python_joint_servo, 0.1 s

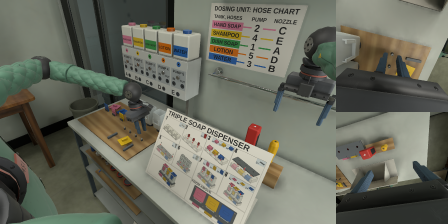R joints 99 57 -87 94 -85 100 -142, 812 -403 351, 0 0 -100, 0 -100 0, 110. L joints 79 55 -93 120 83 -72 -25, 649 184 78, 0 -20 -98, -100 -1 0, 25. Torso joints 616. Base. Camera 163 -458 669, 62 59 -52, 68 -73 0
right.servo_j([1.724, 0.995, -1.519, 1.646, -1.478, 1.738, -2.480])
right.gripper.move(0.110)
left.servo_j([1.380, 0.957, -1.628, 2.093, 1.444, -1.250, -0.430])
left.gripper.move(0.025)
torso.move(0.616)
base.move(0.000, 0.000, 0.000)

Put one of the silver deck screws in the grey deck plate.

left.servo_j([1.363, 0.963, -1.634, 2.091, 1.430, -1.240, -0.437])
